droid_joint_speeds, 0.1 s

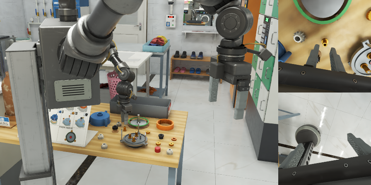R joints -18 131 19 112 -69 33 132, 416 -478 505, 0 0 -100, 0 -100 0, 110. L joints 65 60 -115 108 -48 -25 -33, 340 406 64, 0 0 -100, 27 -96 0, 28. Torso joints 893. Base. Camera 30 -1045 765, 25 91 -33, 96 -26 1

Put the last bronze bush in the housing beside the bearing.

[-0.01, 0.00, 0.00, -0.02, 0.00, 0.00, -0.01, 0.00, -0.15, -0.12, 0.00, -0.23, 0.16, 0.02, -0.11, 0.75, -0.001, 0.000, 0.000, 0.00]
